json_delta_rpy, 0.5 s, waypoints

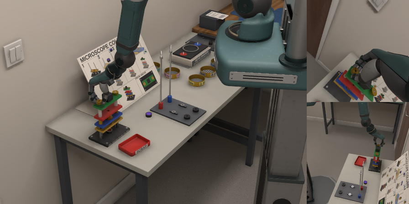R 584 -205 193, 0 0 -100, 92 -39 0, 17, tips 15 31 124, 24 64 126, 7 62 126. Base. Camera 172 1423 1220, 10 -84 -53, -99 -12 0

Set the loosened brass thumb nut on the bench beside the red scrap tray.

{"arm": {"position": {"x": -43.4, "y": -0.8, "z": 45.2}, "rotation": {"roll": -0.2, "pitch": 0.3, "yaw": -1.8}, "grip": 0.02, "thumb": {"thumb_x": 0.9, "thumb_y": 9.4, "thumb_z": -2.8}, "index": {"index_x": -1.1, "index_y": -6.6, "index_z": -2.1}, "middle": {"middle_x": -0.2, "middle_y": -3.3, "middle_z": -1.3}}, "base": {"forward": 0.1, "left": 0.0, "turn_left": 0.0}}
